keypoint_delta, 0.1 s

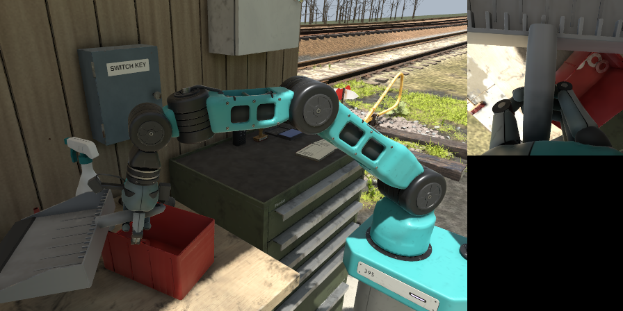R -196 413 560, -21 98 -6, -27 0 96, 0, tips 0 -13 110, 19 -23 84, 0 -18 82, -19 -18 82. Camera 585, 0 40 92, 100 0 0

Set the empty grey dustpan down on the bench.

R478529473478494500479493500t500500503i500499497m500500500r500500500
